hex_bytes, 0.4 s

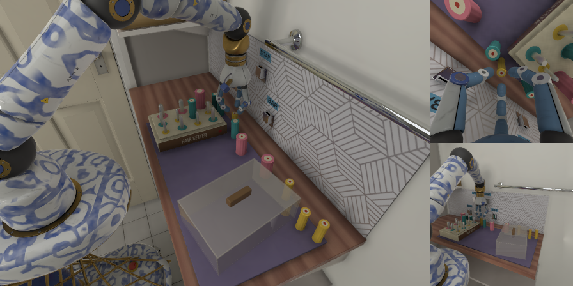R 50 428 661, 0 100 0, -61 0 79, 30, tips 0 -23 146, 20 12 146, -20 12 146. Base. Camera 523, -2 66 75, 100 3 0

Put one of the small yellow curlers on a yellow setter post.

7F97FF93C800800800D618008367FF7C97D77FE8367E37FE800800800
